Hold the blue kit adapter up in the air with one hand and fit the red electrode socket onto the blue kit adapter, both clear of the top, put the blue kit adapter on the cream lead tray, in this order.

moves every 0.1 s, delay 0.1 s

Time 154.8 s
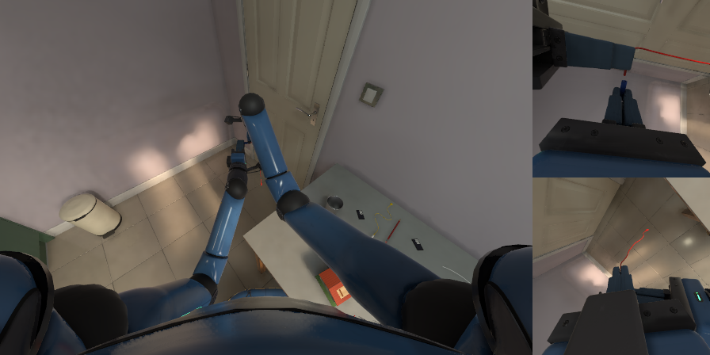C552 R489626392499593538502538407003e520614310 L473626393498497600500600503007e453652261

hold
hold
hold
hold
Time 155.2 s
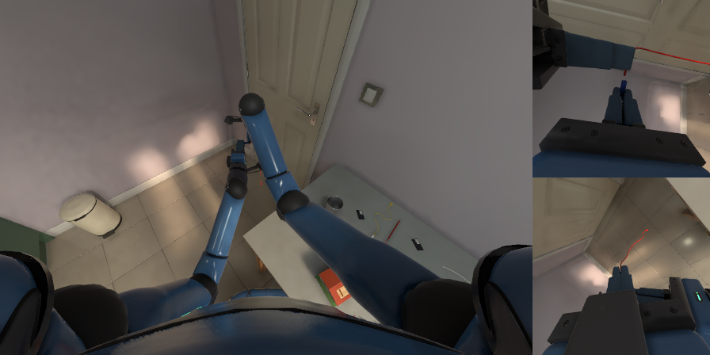C552 R489626392499593538502538407003e520614310 L473626393498497600500600503007e453652261

hold
hold
R497501500
R495501500
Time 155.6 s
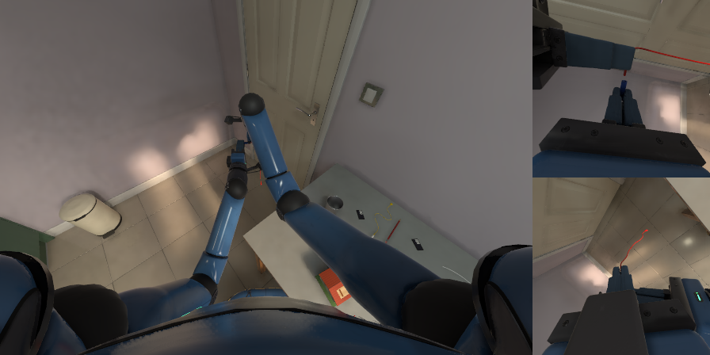C552 R489626393499593538502538407003e520614310 L473626393498497600500600503007e453652261

R494501500
R494500499
R494500499
R493499499
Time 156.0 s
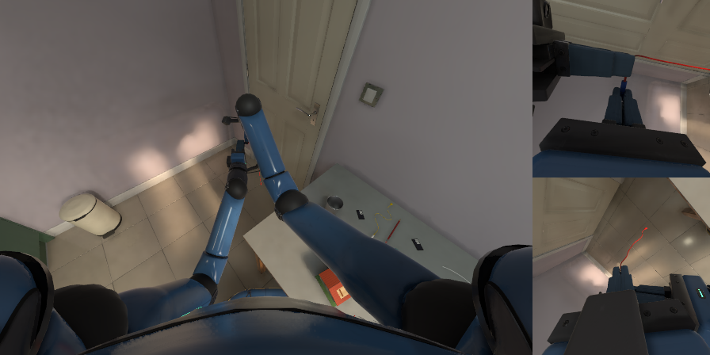C553 R486626392500593538502538407003e519614310 L473626393498497600500600503007e453652261

R492499499
R492500499
R491500499
R492499499
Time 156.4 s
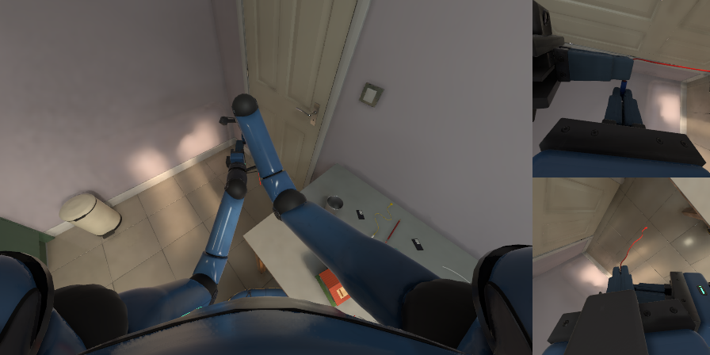C552 R484627393501593538502538407003e518613310 L472626393497497600500600503007e453652261

R493499499
hold
hold
hold
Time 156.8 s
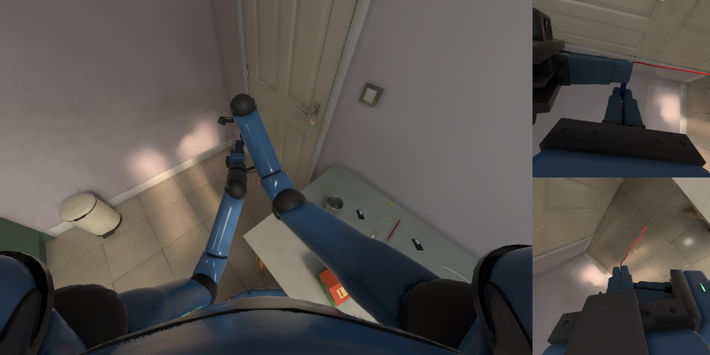C552 R483626393501593538502538407003e517612310 L472626393497497600500600503007e453652261

hold
hold
hold
hold
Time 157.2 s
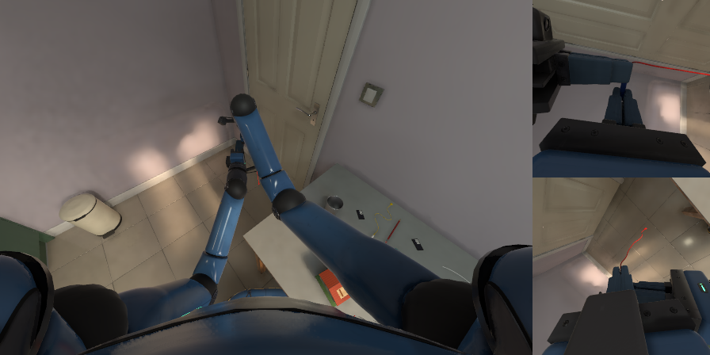C552 R483626393501593538502538407003e517612310 L472626393497497600500600503007e453652261

hold
hold
hold
hold
R499499499
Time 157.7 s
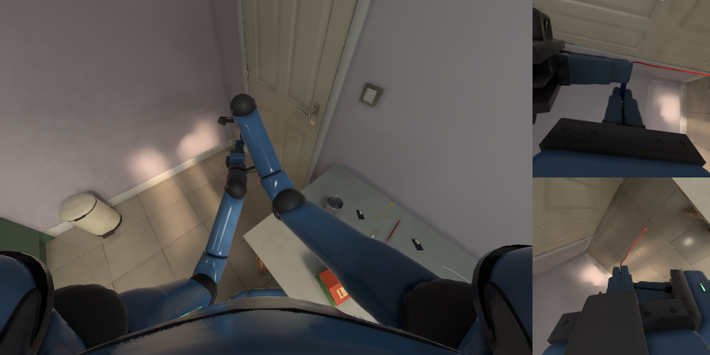C552 R483626393501593538502538407003e517612310 L472626393497497600500600503007e453652261

R503499499
R504499499
R505500500
hold
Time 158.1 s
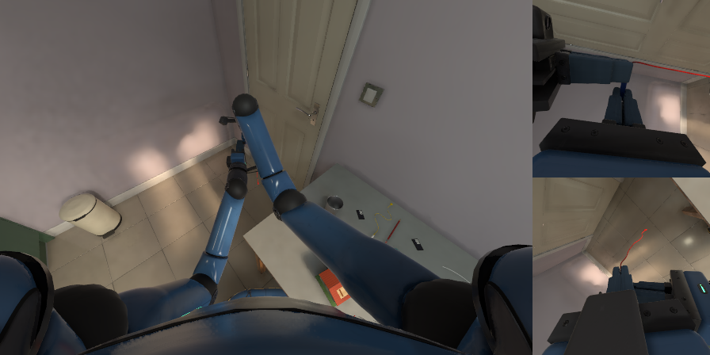C552 R484626392499593538502538407003e518613310 L473626393498497600500600503007e453652261

hold
hold
R502500500500501499519
hold
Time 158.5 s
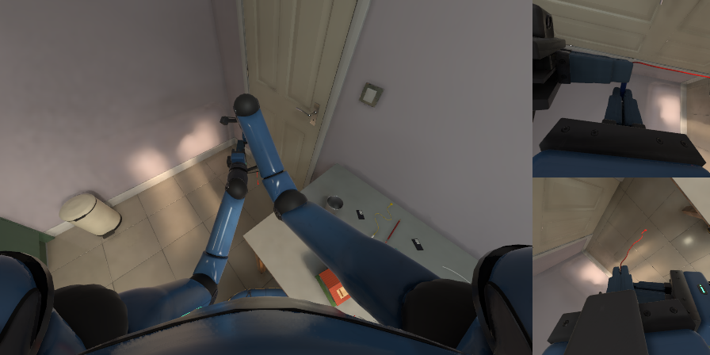C552 R485626392499593538502538407003e518613310 L474626393498497600500600503007e453652261

hold
hold
R501499499500500500500
R500499499
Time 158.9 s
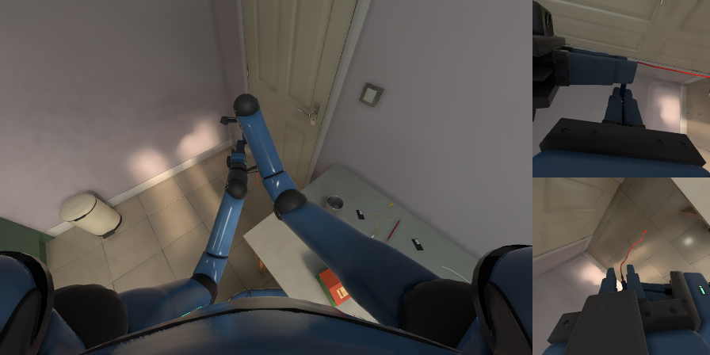C552 R485626393500593538502538407022e518613310 L473626393498497600500600503007e453652261

R504498499
R511494498
R524492498502500501500
R538495500505500502500
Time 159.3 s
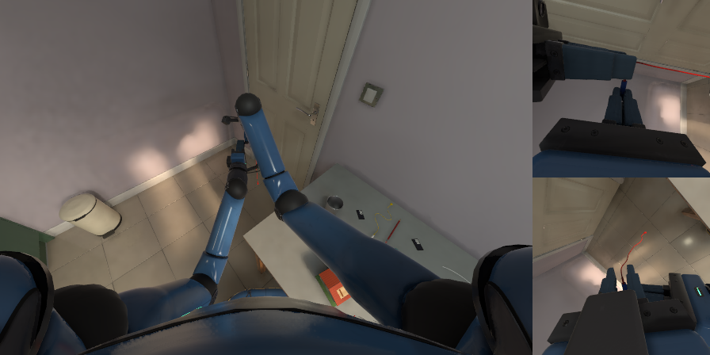C552 R487625392500593538502538407022e519614310 L473626393498497600500600503007e453652261

R546497501507500502500 L496498500498500500500
R546498502507500502500 L487497500493499498500
R536498502506500501500 L473494500486499495500
R524499501504500500500 L459492499479499493500
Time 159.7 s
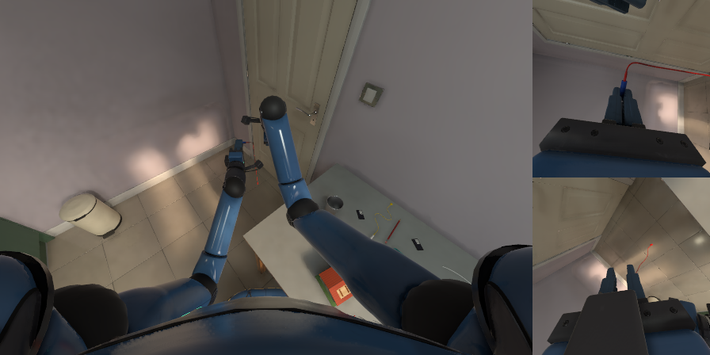C552 R505623392496589546501546411022e529622308 L470625393497501600502600499007e452652262

R512500500502500500500 L452490498474499492500
L450490497472498492500
R500500500 L449490497472497493500
L449489496471496493500
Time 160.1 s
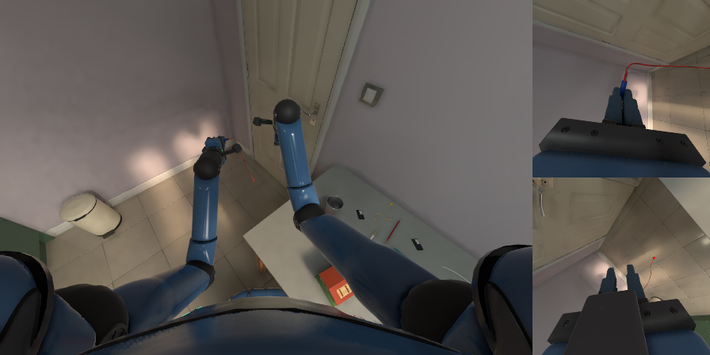C552 R512623393496587550500550413022e534625307 L451621392498537593513592464007e449648274

L452489495472495493500
L454489495474495494500
L462491495479495495500
L474493496485496497500
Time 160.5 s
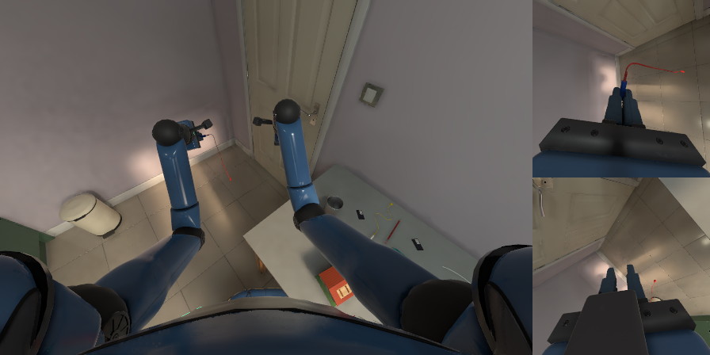C553 R512623393496587550500550413022e534625306 L430617390499570571525569432007e438635296

L486496497492498499500
L495498499497499500500
hold
hold
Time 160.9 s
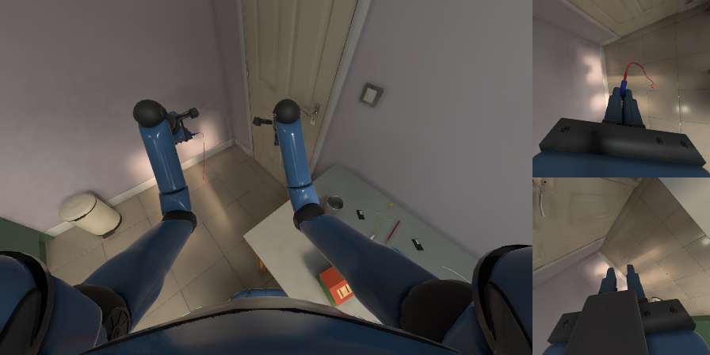C553 R512623393496587550500550413022e534625307 L422615389499580560529557424007e434628303

hold
hold
hold
hold
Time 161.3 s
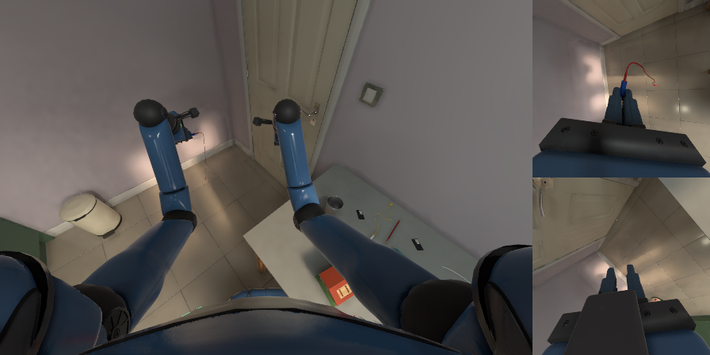C552 R512623393496587550500550413022e534625307 L422615389498580560529558424007e434628303

L500499499
B496497493
B489490481
B480483467
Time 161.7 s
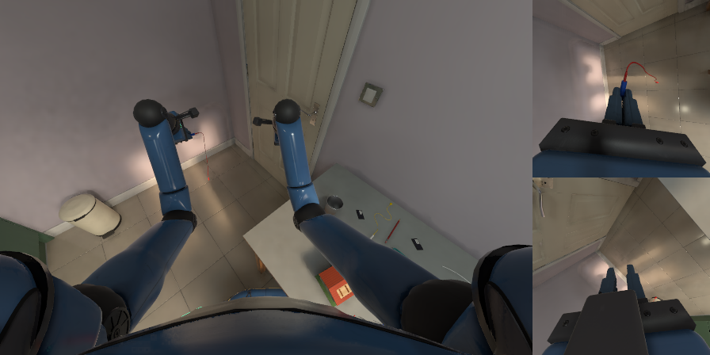C553 R513623393496587550500550413022e534625306 L422615389499580560529557424007e434628303

B472478454
B465473443
B461469435
B458467430
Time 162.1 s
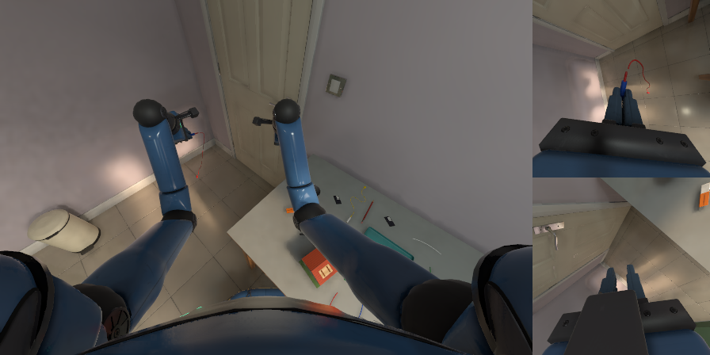C553 R513624392496587549500549413022e534625306 L422615389499580560529557423007e434628302

B457467428
B458468430
B461471436
B466474443
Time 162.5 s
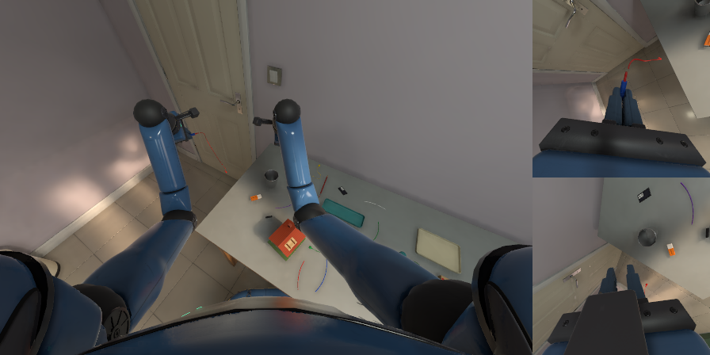C553 R512623393496587550500550413022e533625306 L422615389498580560529558424007e433628303

B473478453
B480483466
B489490480
B497496491
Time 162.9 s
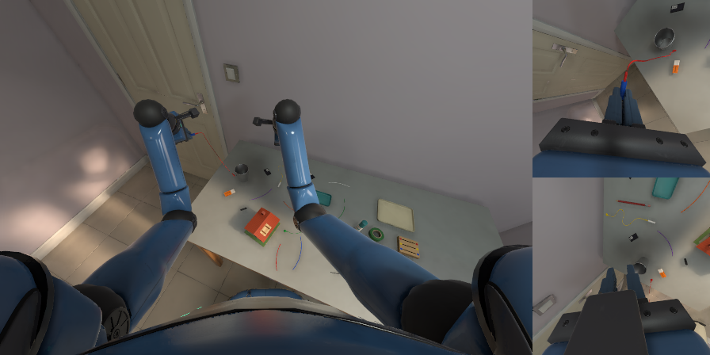C552 R512623393496587550500550413022e532625308 L422614389498580560529558424007e432629304

B501494492
B502487484
B502478473
B502469462
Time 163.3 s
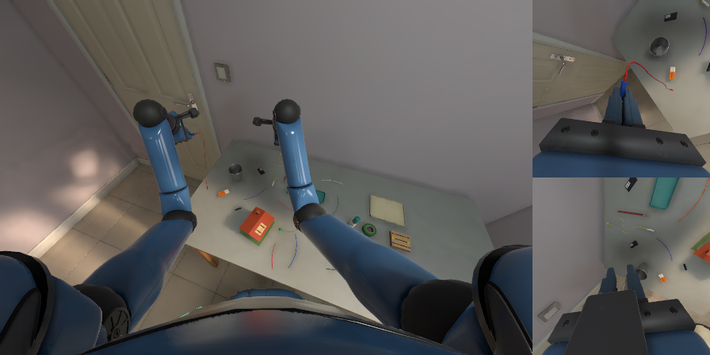C553 R513623393497587550501550413022e537625306 L423615389499580560530557424007e437628303

B502462453
B503456445
B503451439
B503446433
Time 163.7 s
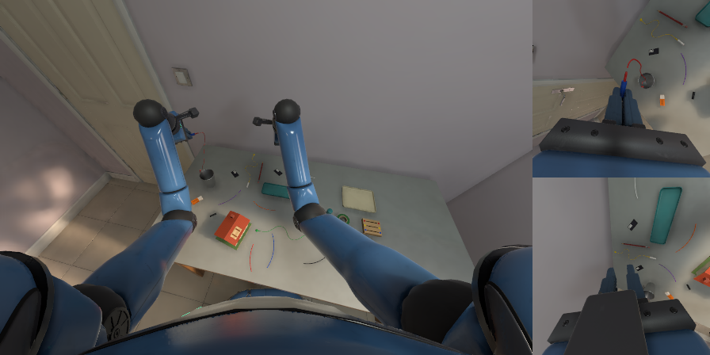C552 R512623393496587550500550413022e533625307 L422615389498580560529558424007e433628303

B502443428
B502441424
B502439422
B502437421
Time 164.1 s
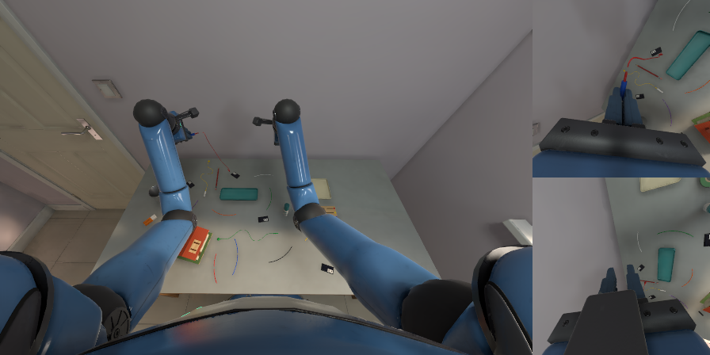C553 R513624393496587549500549413022e535625306 L422615389499580560529557424007e435628303

B502438423
B502440425
B503444428
B503448433
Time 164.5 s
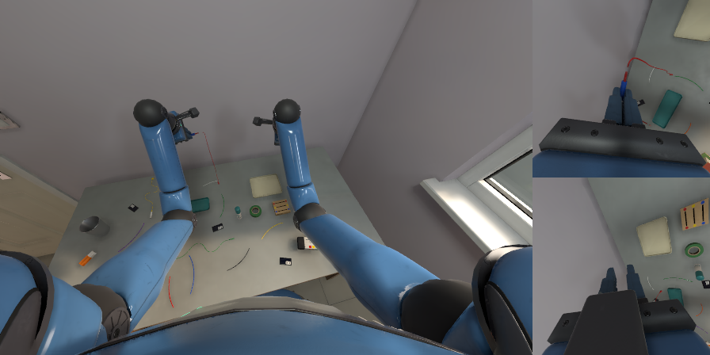C553 R512624393496587549500549413022e533625306 L422615389498580560529557423007e433628303

B502452439
B502457447
B503465455
B502472464
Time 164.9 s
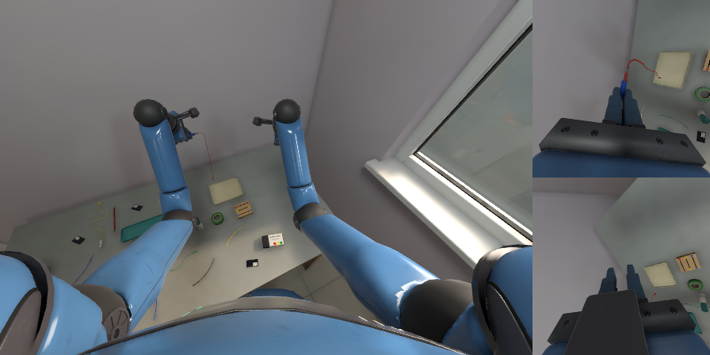C553 R512623393496587549500550413022e533625306 L422615389498580560529558424007e433628303

B502480474
B501488484
hold
hold
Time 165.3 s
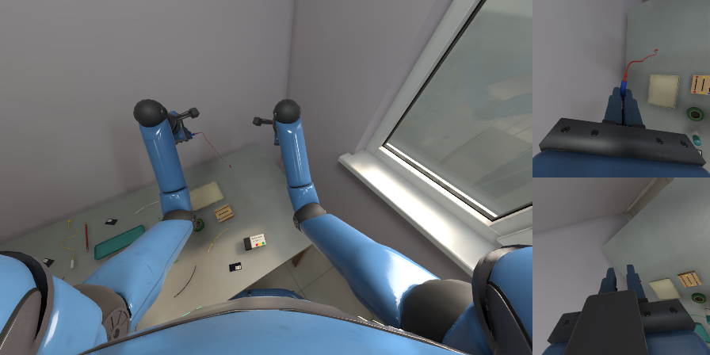C553 R512623393496587550500550413022e532625306 L422614389498580560529558424007e432628303

hold
hold
hold
hold
